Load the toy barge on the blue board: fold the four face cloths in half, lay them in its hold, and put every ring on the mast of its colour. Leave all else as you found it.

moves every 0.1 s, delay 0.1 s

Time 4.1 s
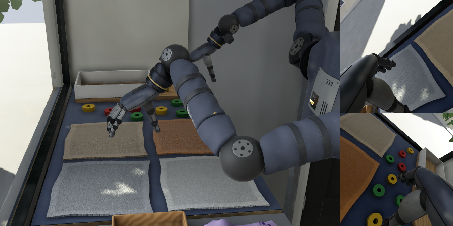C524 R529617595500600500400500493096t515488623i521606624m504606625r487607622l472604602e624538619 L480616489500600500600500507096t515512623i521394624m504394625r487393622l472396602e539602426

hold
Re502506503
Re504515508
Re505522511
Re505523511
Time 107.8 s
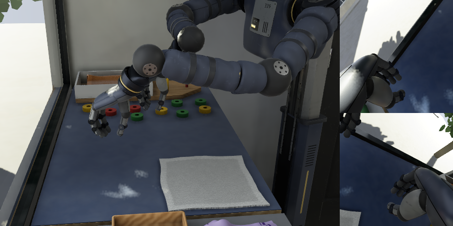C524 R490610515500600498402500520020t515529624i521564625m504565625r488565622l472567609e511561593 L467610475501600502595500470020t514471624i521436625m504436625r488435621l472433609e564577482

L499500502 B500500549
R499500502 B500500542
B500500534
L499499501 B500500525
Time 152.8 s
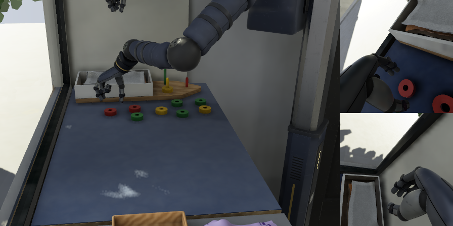C524 R452562646500600500410500544020t515529624i521564625m504565625r487565621l472566609e545521675 L449636596500600500594500465063t515492625i524414626m506414626r490459565l479461559e512573518

hold
L500500500
hold
hold
L500504501
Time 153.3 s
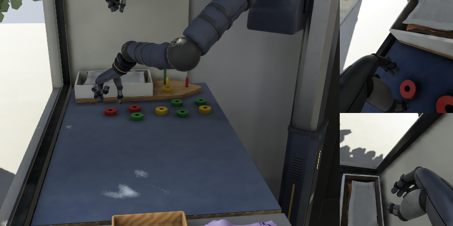C524 R452562646500600500410500544020t515529624i521564625m504565625r487565621l472566609e545521675 L448636595500600500593500464063t515492625i524414626m506414626r490459565l479461559e512573518

L501508501
L501513500
L500515500
L500516500
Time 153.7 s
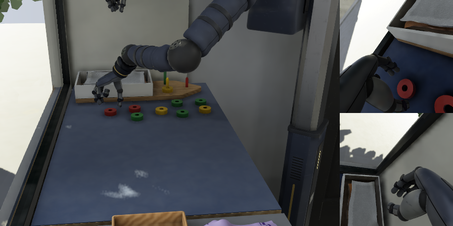C524 R452562646500600500410500544020t515529624i521564625m504565625r487565621l472566609e545521675 L448641595500600500593500464063t515492625i524414626m506414626r490459565l479461559e513574519

L501515500
L501513499
L501511500
L500506500
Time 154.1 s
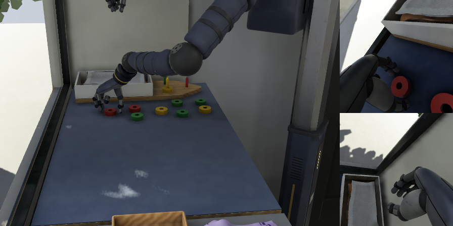C524 R452562646500600500410500544020t515529624i521564625m504565625r487565621l472566609e545521675 L448647595500600500593500464063t515492625i524414626m506414626r490459565l479461559e514577521

hold
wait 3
Lt500498500i500504500m500504500
Lt500490500i500511500m500512500
Li500511500
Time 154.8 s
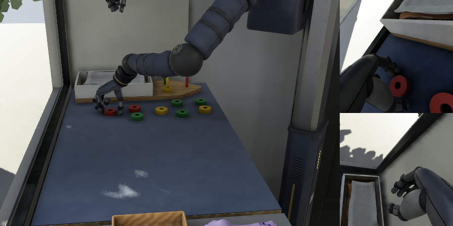C524 R452562646500600500410500544020t515529624i521564625m504565625r487565621l472566609e545521675 L448648595500600500593500464062t515492625i524415626m506415626r490459565l479461559e514578521

Lt500491500i500505500m500506500
Lt500497500i500503500m500502500
Lt500500499m500502499
Lt501496499i499505500m500505499r500500499l500500499
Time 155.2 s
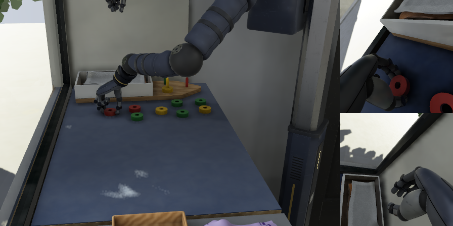C524 R452562646500600500410500544020t515529624i521564625m504565625r487565621l472566609e545521675 L448648595500600500593500464041t515482625i524425626m506425626r490459565l479461559e514578521

Lt501492498i499506499m500506498r500500497l501500497
Lt500493499i499504499m500504499
Lt500495499i500503499r500500497l501500497
Lt500496500i500502500m500503500r500500497
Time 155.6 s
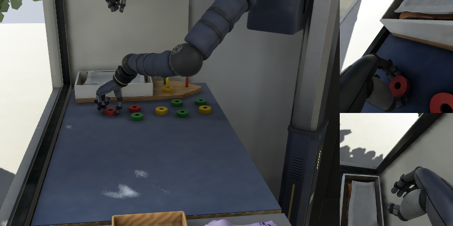C524 R452562646500600500410500544020t515529624i521564625m504565625r487565621l472566609e545521675 L448648595500600500593500464038t515481624i524428625m506428625r490459563l479461557e514578521

Lt500497500m500502500r500499498l500499498
Lt499498500i500501500l500499500
Lr500500501l500500501
L500496500t500498500r500501502l500501502
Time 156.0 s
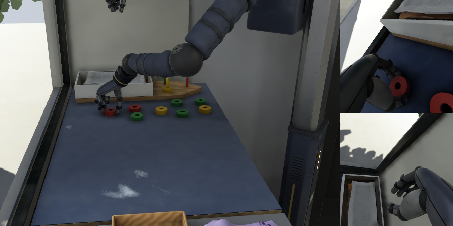C524 R452562646500600500410500544020t515529624i521564625m504565625r487565621l472566609e545521675 L448648595500600500593500464039t515482624i524428626m506428625r490459560l479460555e514578521

L500492500r500501502l500501502
L500488500t500499500m500501500r499500502
L501485500l500500501
L501484500r500500502l500500501
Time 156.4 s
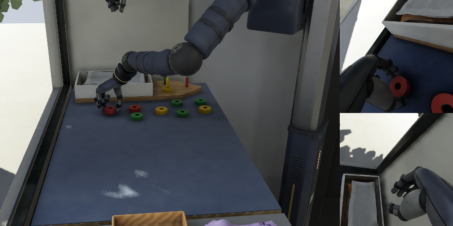C524 R452562646500600500410500544020t515529624i521564625m504565625r487565621l472566609e545521675 L448645595500600500593500464040t515483625i524428625m506428625r490460563l479461557e514576520

L502484501e495490494
L504484502500501499500
L507484504500502499500l501500501
L513484508500502500500
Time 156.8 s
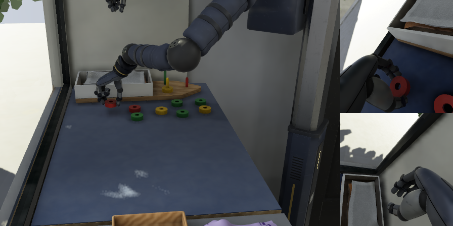C524 R452562646500600500410500544020t515529624i521564625m504565625r487565621l472566609e545521675 L448639595500600500593500464040t515483625i524428625m506428625r490460565l478461558e512573518

L518484511500503500500
L524485514500503500500
L527486517500502500500
L530488519500502500500
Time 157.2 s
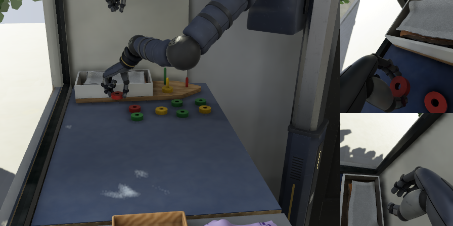C524 R452562646500600500410500544020t515529624i521564625m504565625r487565621l472566609e545521675 L456631599500600500592500460040t515483625i524428625m506428625r490460565l479461559e512571516

L531489520500503499500
L532490521500503499500
L531491521500502500500
L530493521500502500500
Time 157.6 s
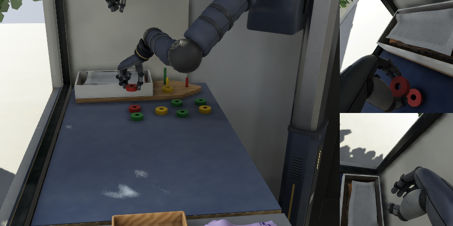C524 R452562646500600500410500544020t515529624i521564625m504565625r487565621l472566609e545521675 L469626607500600500590500457040t515483625i524428625m506428625r490460565l479461559e513574518

L528495520500503500500
L526496520500503500500
L525497519
L525497519500502499500
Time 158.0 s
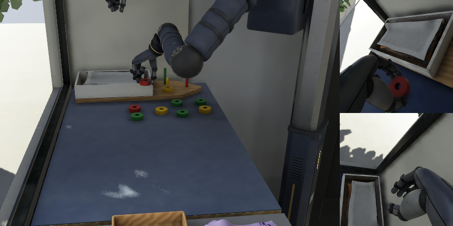C524 R452562646500600500410500544020t515529624i521564625m504565625r487565621l472566609e545521675 L481624616500600500589500454040t515483625i524428625m506428625r490460565l479461559e515580523

L525497520500503499500e500511517
L525497520500503500500e500511518
L525497521500502500500
L525498521500502500500
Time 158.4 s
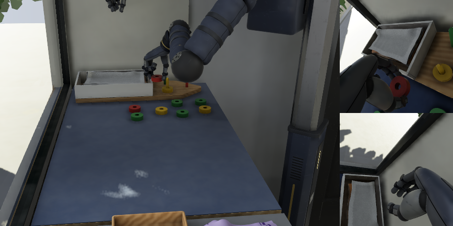C524 R452562646500600500410500544020t515529624i521564625m504565625r487565621l472566609e545521675 L492623623500600500587500451040t515483625i524428625m506428625r490460565l479461559e516585530

L524498522500503500500
L523499522500503500500
L522499522500502500500
L522499523500502500500
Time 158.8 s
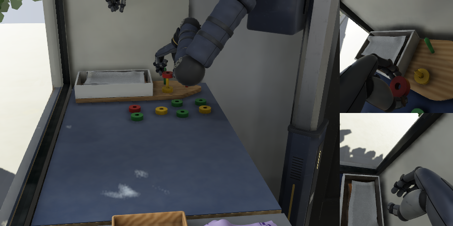C524 R452562646500600500410500544020t515529624i521564625m504565625r487565621l472566609e545521675 L503622632500600500585500448040t515483625i524428625m506428625r490460565l479461559e518591540

L521499523500503500500
L520501523e503508526
L518503524500502500500
L516504524500502500500
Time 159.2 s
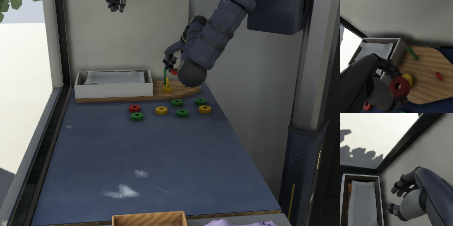C524 R452562646500600500410500544020t515529624i521564625m504565625r487565621l472566609e545521675 L512622642500600500583500445040t515483625i524428625m506428625r490460565l479461559e521596551

L515505522500502500500
L513506520500502500500
L511506518
L509505515500501500500
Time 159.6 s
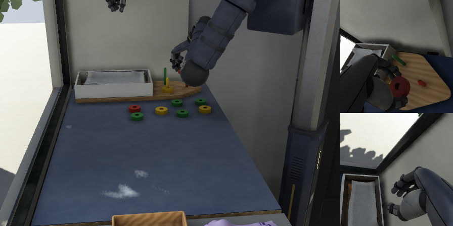C524 R452562646500600500410500544020t515529624i521564625m504565625r487565621l472566609e545521675 L518624650500600500582500443040t515483625i524428625m506428625r490460565l479461559e524599560

L508504513
L506503510500501500500
L504502507
L502501504
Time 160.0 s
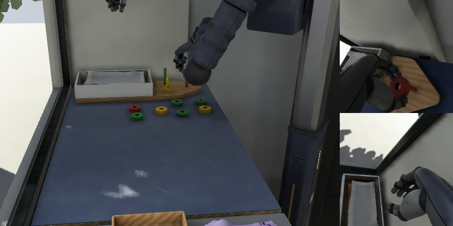C524 R452562646500600500410500544020t515529624i521564625m504565625r487565621l472566609e545521675 L522626656500600500581500442040t515483625i524428625m506428625r490460565l479461559e526600566

hold
hold
hold
L500506500
L500512500
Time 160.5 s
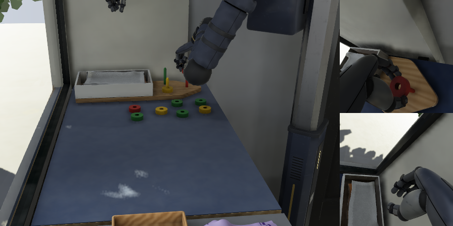C524 R452562646500600500410500544020t515529624i521564625m504565625r487565621l472566609e545521675 L522626658500600500581500441040t515483625i524428625m506428625r490460565l479461559e526600567

L501512500
L500508500e499499497
L500506500
L500507500
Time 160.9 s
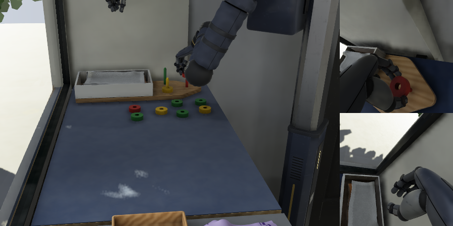C524 R452562646500600500410500544020t515529624i521564625m504565625r487565621l472566609e545521675 L523631658500600500581500441040t515483625i524428625m506428625r490460565l479461559e527601566

L501508500
L500507500
L500504500
hold
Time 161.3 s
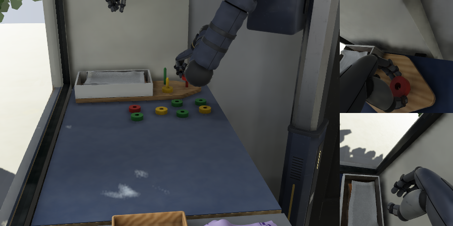C524 R452562646500600500410500544020t515529624i521564625m504565625r487565621l472566609e545521675 L522633658500600500581500441040t515483625i524428625m506428625r490460565l479461559e527601565

hold
L500504500
L500509500
L501512500
